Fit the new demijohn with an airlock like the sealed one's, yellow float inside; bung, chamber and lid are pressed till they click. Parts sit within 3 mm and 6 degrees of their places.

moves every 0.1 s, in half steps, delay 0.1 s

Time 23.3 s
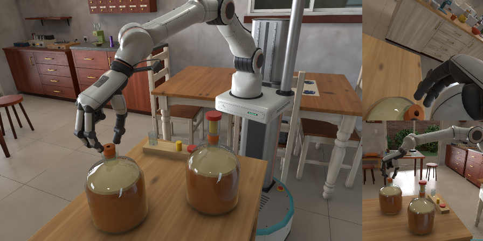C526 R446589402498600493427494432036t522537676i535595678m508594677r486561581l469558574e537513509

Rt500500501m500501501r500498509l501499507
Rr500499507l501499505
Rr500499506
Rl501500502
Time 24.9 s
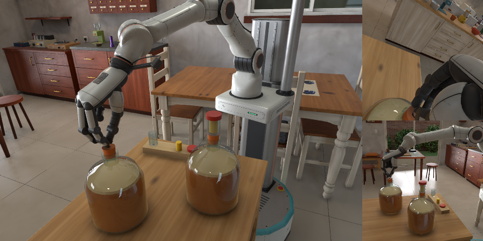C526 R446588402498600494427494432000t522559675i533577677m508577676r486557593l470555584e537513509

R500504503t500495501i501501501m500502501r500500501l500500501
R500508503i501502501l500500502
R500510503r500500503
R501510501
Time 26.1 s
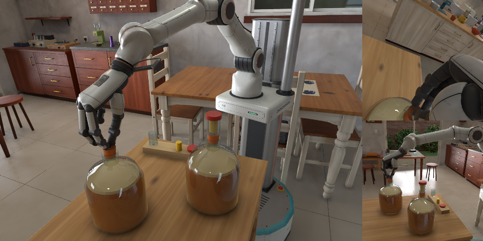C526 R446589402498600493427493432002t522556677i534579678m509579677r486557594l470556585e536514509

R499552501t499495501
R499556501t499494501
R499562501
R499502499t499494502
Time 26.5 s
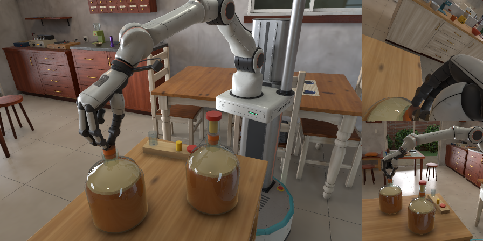C526 R446589402498600492427493432002t522556676i534579678m509579677r486557594l470556585e536514509

Rt498493502
Rt498492502
R501504504499500501500t500499500
hold
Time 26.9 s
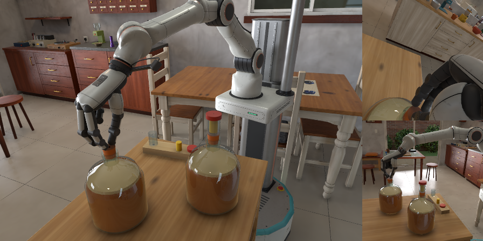C526 R446589401498600494427494432006t521552677i534579678m509579677r486557594l470556585e536514509

hold
R501496504501500501500t500500501
R501488504
R503488503
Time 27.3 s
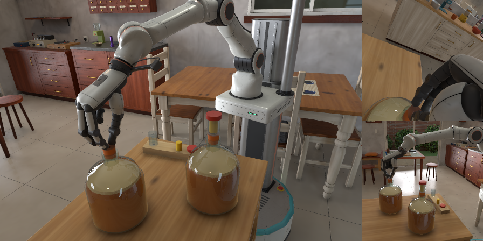C526 R446589402498600494427495432006t521552677i534579678m509579677r486557594l470556585e536514509

R503490503t500501499
Rt500502499
hold
R500496503t500498500i500503501m500503501
R501484504t500492500i500508501m500509501
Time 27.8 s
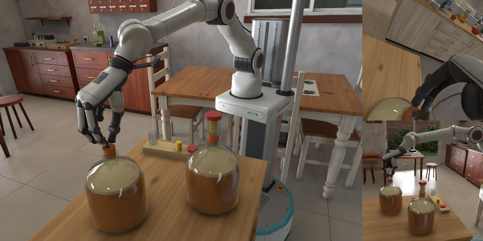C526 R446587402498600494427494432004t521553677i534579678m509579677r486557594l470556585e537513509

R501472507t500486500i500513500m500514500
R503468520t500483500i500516500m500517500
R507476538500498500500t500483500i500517500m500517500
R513488561500496500500
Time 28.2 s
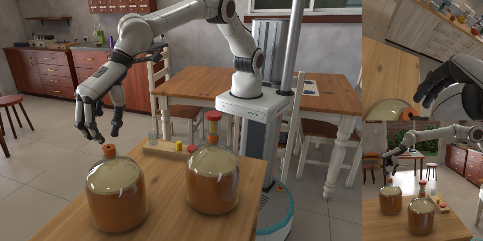C526 R446583404498600494427494432031t521540677i534592678m509593678r486557594l470556585e538511511

R516500578500494500500
R518514593501494499500
R519522600501492499500
R520530605501490499500
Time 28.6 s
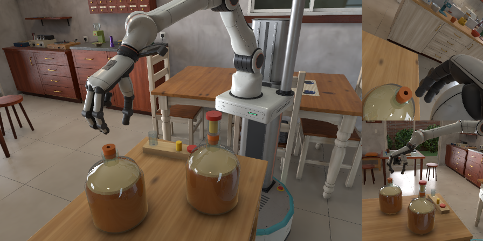C526 R449583419497600494430493429053t521529677i534604678m509604678r486557594l470556585e543501522

R519534603503488500500
R520538602504488499500
R520542602503488497500
R519542597503486497500
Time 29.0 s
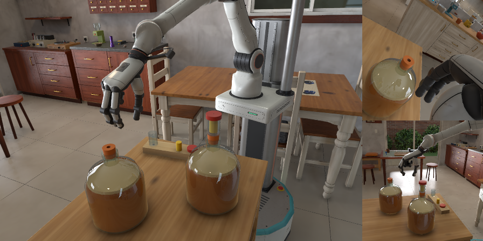C526 R454590441497600494436494423054t521529677i534604678m509604678r486557594l470556585e549493534

R519544597504486499500
R520546596504488499500
R520548596503488497500
R520550596501488499500
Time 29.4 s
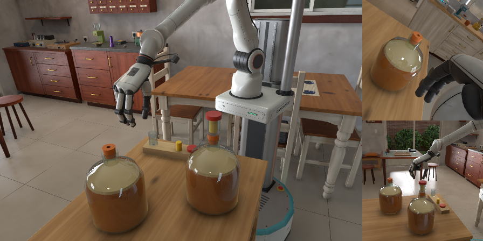C526 R458600462498600495444495417054t521529677i534604678m509604678r486557594l470556585e552489542

R519552595503488500500
R519556595504490499500
R518556590503490497500
R517556582501492499500
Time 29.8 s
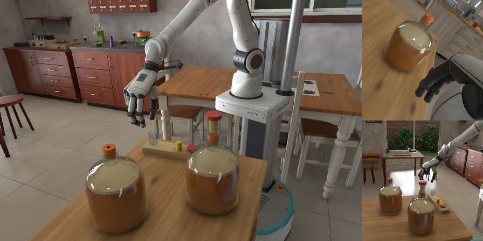C526 R462611482498600496451495413054t521529677i534604678m509604678r486557594l470556585e553488548

R516554572503494500500
R512542551
R507528532
R504514516
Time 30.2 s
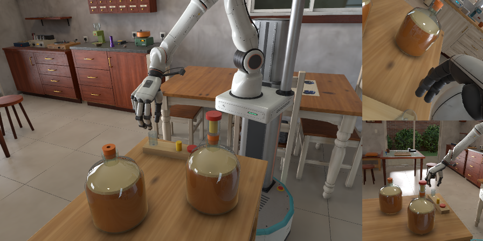C526 R465622497498600496455496411054t521529677i534604678m509604678r486557594l470556585e549489551

hold
hold
hold
hold
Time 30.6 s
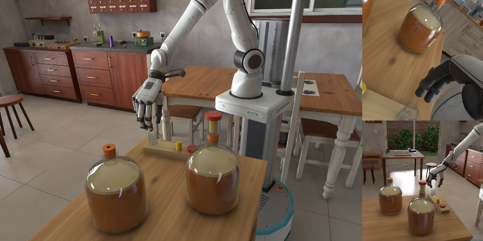C526 R466624499499600497455496411054t521529677i534604678m509604678r486557594l470556585e548489551

hold
R501500499
hold
hold
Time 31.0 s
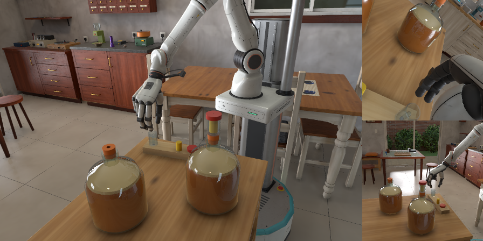C526 R466624499499600497455497411054t521529677i534604678m509604678r486557594l470556585e548489551

hold
R496506496
R491518492
R491530492
R494536494
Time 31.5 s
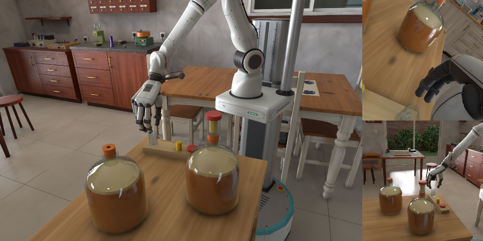C526 R464627497499600497455497411054t521529677i534604678m509604678r486557594l470556585e546490550

R499540496
R501542499
R501534501
R501524501
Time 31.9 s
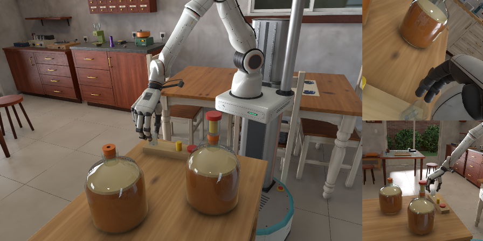C526 R464636497499600497455497411054t521529677i534604678m509604678r486557594l470556585e540494548

R501512501
hold
hold
Rt500505500i500496500m500497500
Rt500511500i500490500m500491500
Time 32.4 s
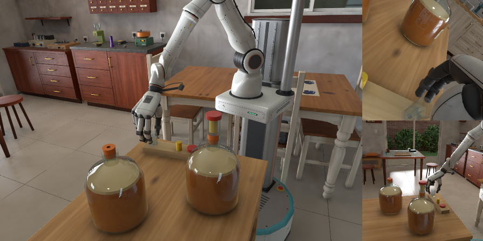C526 R464639497499600497455497411054t521529677i534604678m509604678r486557594l470556585e537495548

Rt500513500i500487500m500488500
Rt500505500i500493500m500489500
Rt500499500m500495500
Rt501506498i499496499m500499499
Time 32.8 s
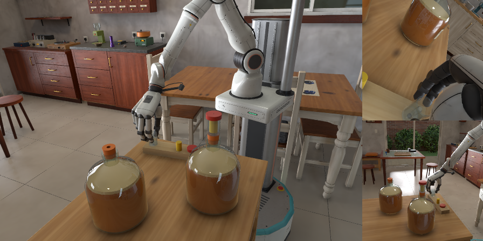C526 R464639497498600497455496411034t521538677i534594679m509593678r486557594l470556585e537495548

Rt502517496i499492498m500497498r500501496l501500497
Rt502521495i499490497m500495497r500500496l501501496
Rt502518495m500494497r500500496
Rt502519495i498488497m500492497r500500496l501501496
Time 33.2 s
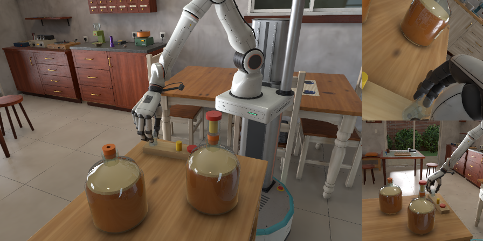C526 R464639497498600497455497411031t521540677i534593679m509593678r486558591l470556582e537495548

Rr500500496
Rt502519495r500501496l500501497
Rt502520495r499501496l500501497
R501496501t503521494i498488496m500492497r499501496l500501497
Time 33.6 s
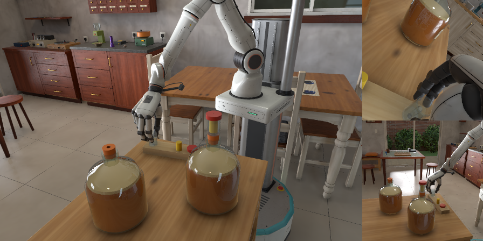C526 R464639497499600497455497411031t521540676i534593679m509592677r486557586l470557578e537495548

R501482501r499501496l500501497
R500464500
R500444497i498487497m499491497r500502497l500501497
R500430494t502522494
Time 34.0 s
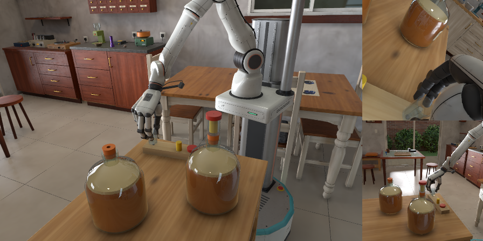C526 R464635497498600497455496411031t521540676i534592678m509593677r486559581l469559574e540494548

R497422480500502500500t502523494m500490497r500502498
R496420465500504500500t502525493i498487496m500489496
R493418448500506500500
R491418438500508500500
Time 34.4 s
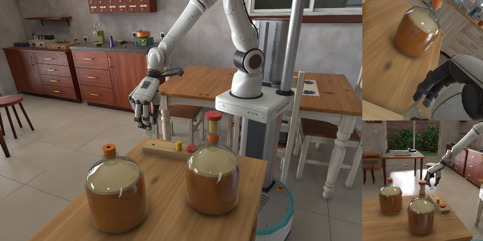C526 R463619492498600497453496412030t522541676i535591678m508593678r486561579l469560572e549489550

R488418429500508500500
R487420425499510499500
R488424421499512499500
R488428421500512500500
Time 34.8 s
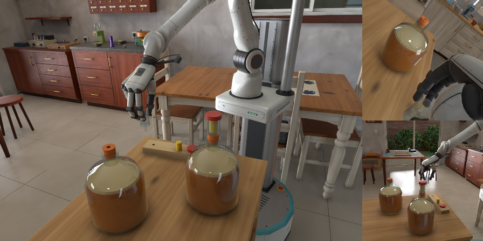C526 R460602478498600497448497415030t522541676i535591678m508593678r486561579l469560572e555487548

R488430418499512501500
R488432415497512500500
R488438412497512500500
R487440411499512501500
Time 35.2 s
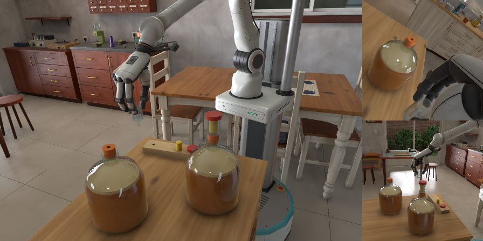C526 R457587460499600498440497420030t521541676i535591678m508593678r486561579l469560572e555488543

R487446411499512501500
R485448407499512501500
R485456404499510501500
R485462404499508501500
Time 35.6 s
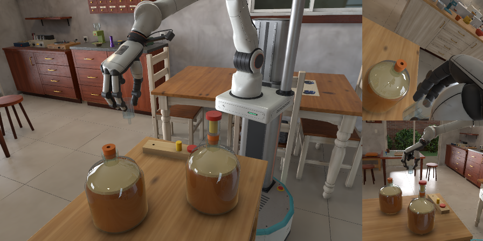C526 R454576440499600498433498426030t521541676i535591678m508593678r486561579l469560572e551492534

R487472408499508501500
R488482412497508503500
R488496418
R488504429499504501500
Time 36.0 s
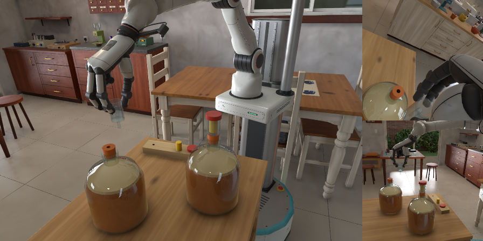C526 R450570419498600499428498430030t521541676i535591678m508593678r486561579l469560572e544501521

R491510446
R494510466
R498504484
R500500497
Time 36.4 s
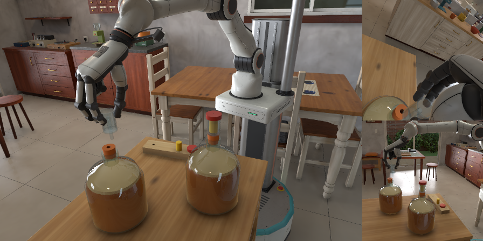C526 R448572407498600499427498432030t521541676i535591678m508593678r486561579l469560572e539510512

R500498503
R500498503497500500500
R500498503
hold
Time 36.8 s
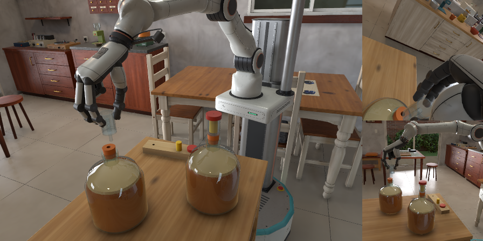C526 R448572406498600498427497432030t521541676i535591678m508593678r486561579l469560572e539510511

R500498500
R497502494
R494508486501500501500
R494516486
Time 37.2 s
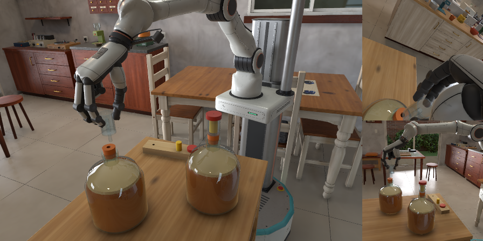C526 R448572405498600497427497432030t521541676i535591678m508593678r486561579l469560572e538511511

R494520489
R497520497499500501500
R499522501
R500522503
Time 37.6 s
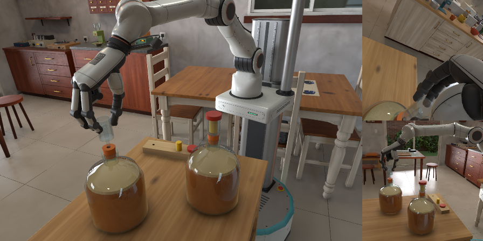C526 R447575402497600498427496432030t522541676i535591678m508593678r486561579l469560572e537514508

hold
hold
hold
R499510504
R499500504
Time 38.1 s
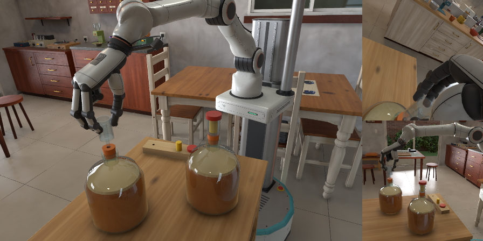C526 R447575402496600497427496432030t522541676i535591678m508593677r486561579l469560572e537514508

R499490504
R500482503
R501478504
R501482504
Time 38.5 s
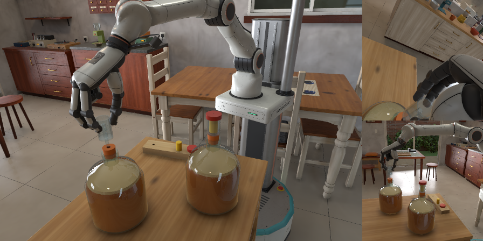C526 R446574402497600498427496432030t522541676i535591678m508593678r486561579l469560572e537514508

R500490503
hold
hold
hold
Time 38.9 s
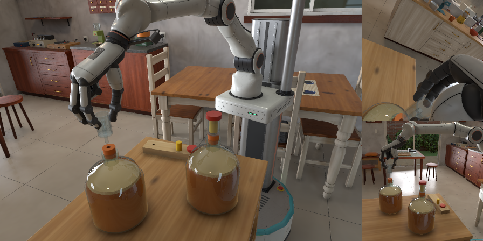C526 R446572402497600498427496432030t522541676i535591678m508593678r486561579l469560572e537514508

hold
hold
R501498504
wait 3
R503510503
R506522503499500501500
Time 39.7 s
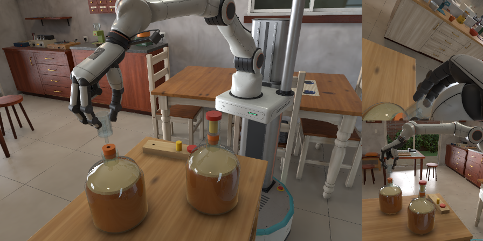C526 R446572402497600498427496432030t522541676i535591678m508593678r486561579l469560572e537514509

R506528503
R504524501
R501514501t501525493m500488496
R500506503
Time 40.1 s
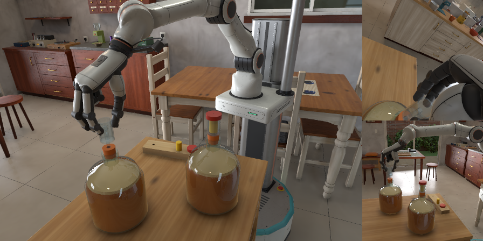C526 R447577402496600497427495432030t522541676i535591678m508593678r486561579l469560572e538512509

hold
hold
Rt502528491i497486496m500486494
R500502503t503534488i496483495m500483493
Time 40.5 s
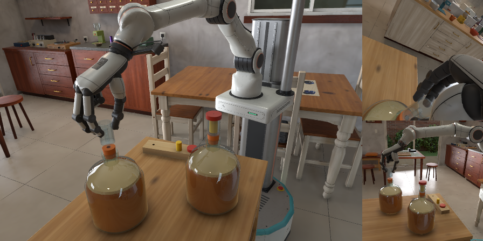C526 R447578402496600497427495432030t521541677i535591678m508593678r486561579l469560572e538513509

R500506503t503536487i496482494
R501510504m500482493
R503510503
R501510501
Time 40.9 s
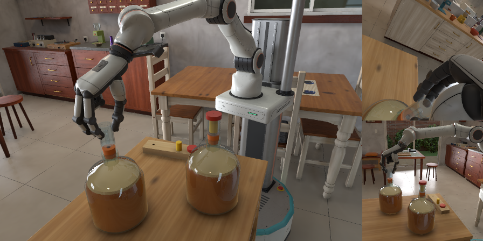C526 R447580402496600497427495432029t521541676i534591678m508593678r486561579l469560572e538513509

R500510503
R500510503
R501508504
R501514504t503534488
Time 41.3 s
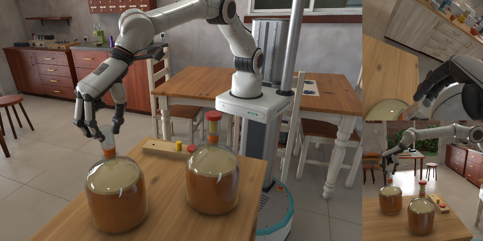C526 R447582402496600497427495432029t521541676i534591678m509593678r486561579l469560572e538513509

R500518503
R500522503
R501526504
R501532504t503535487
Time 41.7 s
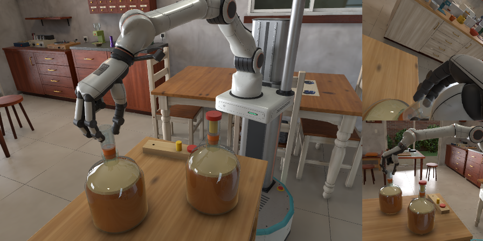C526 R447582402496600496427494432029t521541676i534590678m509593677r486561579l469560572e538513509

R501536504t504536487m500483493
R501538504
R501544504t504539485i497480493m499481492
R501548504t505541484i497479493m499480492
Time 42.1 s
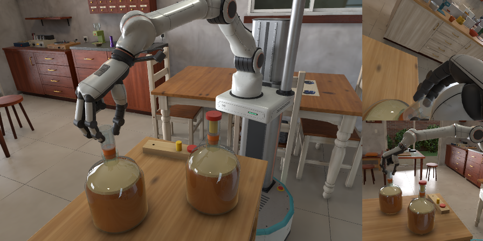C526 R447582402495600496427494432029t521541676i534590678m509593677r486561579l469560572e538513509

R501552504t505543483i496479493
R499556504t505545482i496478493m500479492
R499560504
R500564506
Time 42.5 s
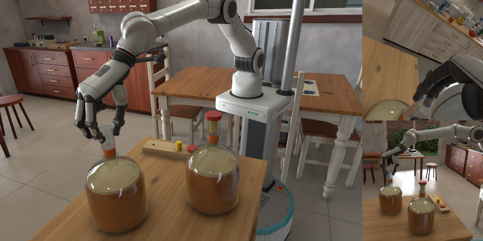C526 R447583402494600495427493432028t521542676i535590677m508593676r486561579l469560572e538512509

R499500499500500500500t505544483i495479493
R497498497
hold
hold
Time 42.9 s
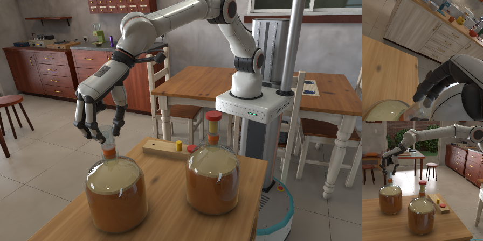C526 R447583402495600496427493432028t521541676i534589678m508592677r486561579l469560572e538512509

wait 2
R497496500t504539485i497483494m500483493
R499492501t504535488i497485495m500485495
Rt503532489i497487495m500487495
Rt503531490i497488496
R497492500t503529491m501488496
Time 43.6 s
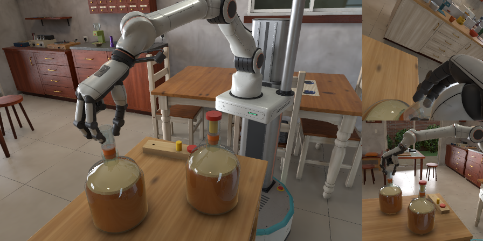C526 R447583402495600496427493431029t521541676i534589678m507592677r486561579l469560572e538512509

hold
Rt503532490i497487496m501487495
Rt502525493i498490497m500490496
Rt501509498i499497499m500496499
R499494501t500499500i500501500m500501500
R499496501t500499500i500502500
R499494501t500499500i500502500m500502500
R499482501t500499500i500502500m500503500
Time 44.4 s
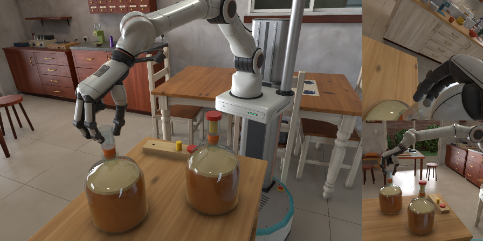C526 R447582402495600496427493432034t521537677i535591678m508594677r486561579l469560572e538512509

R500466503t500496499i500506500m500506500r500499502l500499502
R501446501500498500500t500493499i499509500m500508500r500496504
R503436503500496500500i499508500m501505500r500497509l501497507
R506446511501494499500t500498500r500499506l501498504
